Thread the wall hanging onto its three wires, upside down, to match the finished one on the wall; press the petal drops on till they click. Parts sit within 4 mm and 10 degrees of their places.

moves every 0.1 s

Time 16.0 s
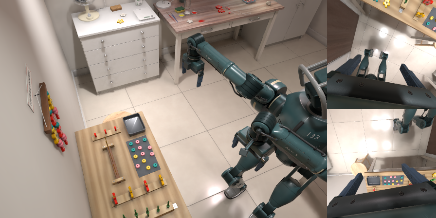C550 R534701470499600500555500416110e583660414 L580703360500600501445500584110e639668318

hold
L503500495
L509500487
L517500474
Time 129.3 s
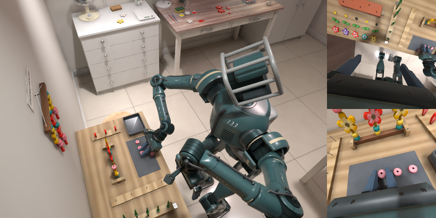C550 R468785411435571472461500592022e492736499 L521703334500600501460499591110e584673302

R482465479
R478468474
R476469471
R475469471
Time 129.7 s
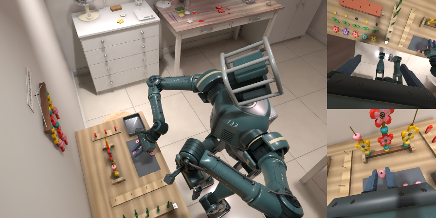C550 R459770400435571473461500592022e487730490 L521703334500600501460499591110e584673302

R475469472
R476470472
R477470472
R478472473e494481473
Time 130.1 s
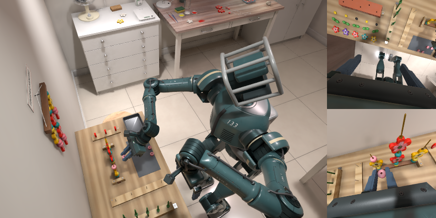C550 R448757387435571473461500592022e483724477 L521703334500600501460499591110e584673302

R483479478e496485477
R490487485
R496494492
hold
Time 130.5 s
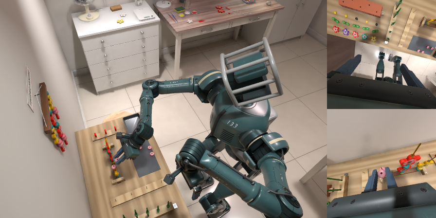C550 R443751380435571473461500592022e482720470 L521703334500600501460499591110e584673302

hold
hold
hold
hold
R491501497
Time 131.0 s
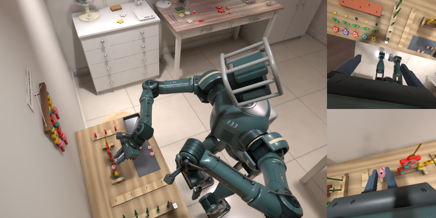C550 R443751380435571472461500592022e482720470 L521703334500600501460499591110e584673302

R483502494
R486503494
R493503497
R497505499
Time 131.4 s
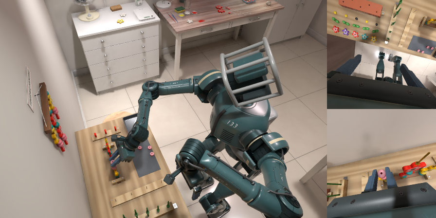C550 R438752378435571473461500592022e482720467 L521703334500600501460499591110e584673302

R499507499
R500511499
R500514500
R500514501
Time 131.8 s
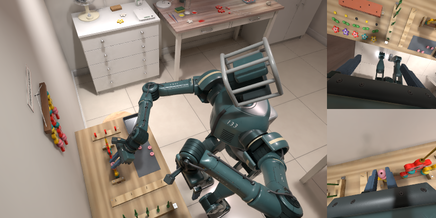C550 R438757378435571473461500592022e483722467 L521703334500600501460499591110e584673302

R500511501500500500510
R500506500500500499509
hold
hold
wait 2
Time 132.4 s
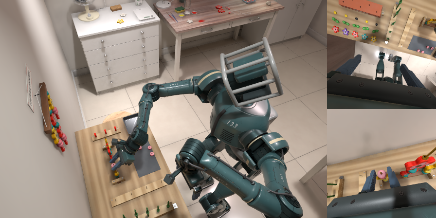C550 R438759378435571473461500592031e483724467 L521703334500600501460499591110e584673302

R512500505
R524501511
R529507522
R529514531
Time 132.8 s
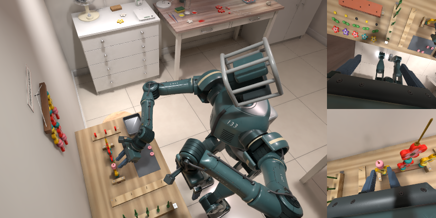C550 R446760383435571472461500592031e483725473 L521703334500600501460499591110e584673302

R524521538
R520526543500500500500
R519528545
R518527544
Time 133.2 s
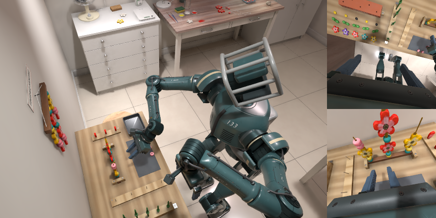C550 R456771401435571472461500592031e487729491 L521703334500600501460499591110e584673302

R518527543
R518526542
R514521533
R509514522
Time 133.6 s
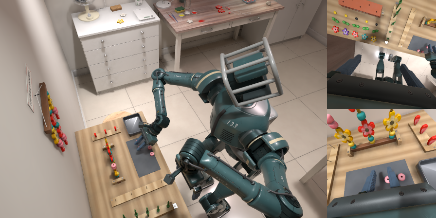C550 R463781418435571472461501592031e494732508 L521703335500600501460499591110e584673302

R505508511
hold
hold
hold
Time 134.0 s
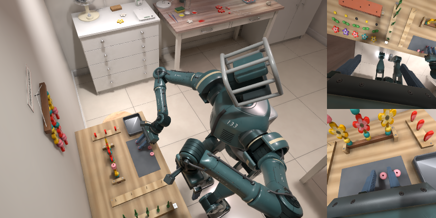C550 R464783421435571472461500592031e496732510 L521703334500600501460499591110e584673302

R499507500
R500514500
R500518500
R500516500500500501487
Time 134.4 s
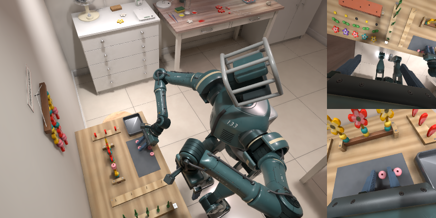C550 R464789421435571472461500592031e496734510 L521703334500600501460499591110e584673302

R501511500
hold
R500501500
hold
R500501500500500499493
R500501500500500499504
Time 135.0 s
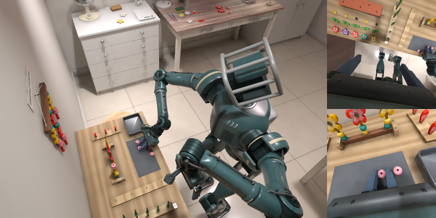C550 R464791421435571472461500592022e497735510 L521703334500600501460499591110e584673302

hold
hold
R500494500
R499485499
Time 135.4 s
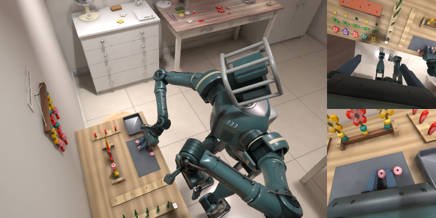C550 R464789421435571472461500592022e497735510 L521703334500600501460499591110e584673302

R495472496
R490462493
R483458490e490479493
R479458487
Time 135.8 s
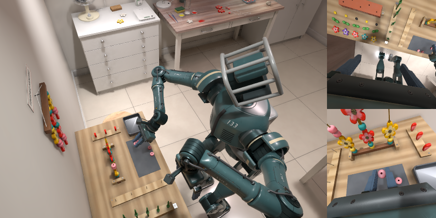C550 R459773418435571472461500592022e494728508 L521703334500600501460499591110e584673302

R478459485
R477459485
R477459485
R478459486
